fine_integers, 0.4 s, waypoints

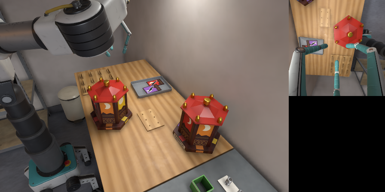R 486 -133 353, 0 0 -100, -87 50 0, 70, tips 0 -42 200, 36 21 199, -36 21 200. Camera 254 -837 674, 38 68 -63, 88 -48 1
48609,-13272,35329,-15682,27179,19,6997,0,-4160,19985,3582,2056,19940,-3571,2068,19966

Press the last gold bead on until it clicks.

done
